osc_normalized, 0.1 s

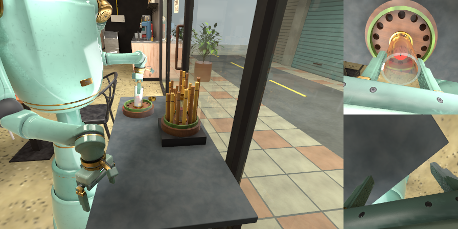R 350 -216 58, 0 0 -100, 0 -100 0, 110. L 78 486 155, -6 -3 -100, 51 -86 0, 59. Base. Camera 721 -545 567, -33 84 -44, 93 38 3

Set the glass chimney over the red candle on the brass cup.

[0.000, 0.000, 0.000, 0.000, 0.000, 0.000, -1.00, 0.006, 0.000, -0.003, 0.000, 0.000, 0.000, 0.12, 0.000, 0.000, 0.000]
